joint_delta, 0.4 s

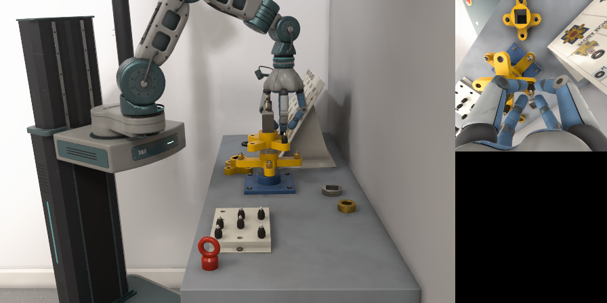R joints 14 -69 23 100 2 59 20, 451 274 169, 0 -3 -100, 84 55 -2, 25, tips 0 -22 158, 22 0 157, 0 22 157, -22 0 158. Torso joints 574. Base. Camera 1111 -841 482, -59 76 -29, 80 60 -4

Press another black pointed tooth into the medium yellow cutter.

R469588517380498596415499t500501500i500500501m500500500r500500500
